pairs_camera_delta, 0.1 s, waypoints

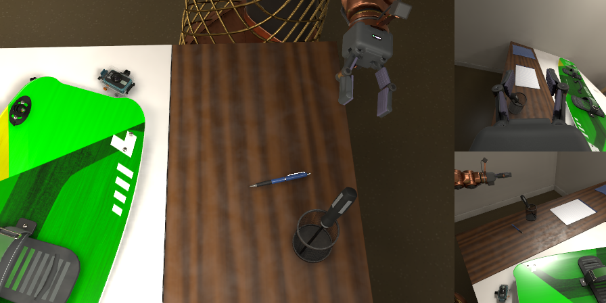R 222 -80 859, -13 91 -40, -92 -26 -28, 60. Camera 1082, -1 -46 -89

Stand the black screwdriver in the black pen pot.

position x=+0 y=-15 z=-26 rotation rx=+0.2 ry=+0.3 rz=-0.4
